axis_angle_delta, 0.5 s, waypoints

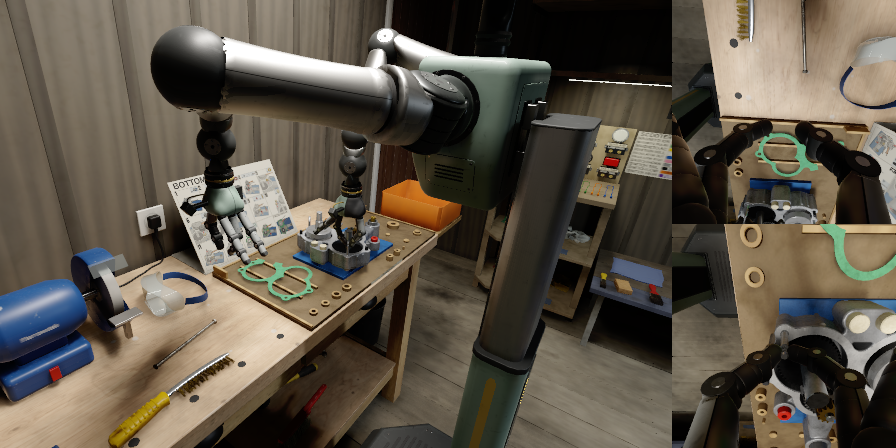R 367 -7 134, -1 -1 -100, 100 9 -1, 3, tips 0 -10 145, 23 102 129, 0 10 145, -23 102 129. L 451 366 231, 0 0 -100, 100 -1 0, 21, tips 0 20 145, 23 -101 131, 0 -18 146, -23 -102 129. Base. Camera -198 833 632, 54 -74 -40, -80 -60 4

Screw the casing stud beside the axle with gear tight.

right position: 0.1 0.0 -0.1; rotation: -0.02 -0.03 -1.00 21.8; gripper: 0.0; thumb: 0.0 1.3 -0.6; index: 0.0 -0.1 0.1; middle: 0.0 -0.7 -0.3; ring: 0.0 -0.1 0.1
left position: 0.0 0.0 0.0; rotation: 0.04 0.06 -1.00 0.9; gripper: 2.1; thumb: 0.0 0.1 0.0; index: 0.0 -0.2 -0.2; middle: 0.0 0.0 0.0; ring: 0.0 0.0 0.0
base: 0.0 0.0 0.0
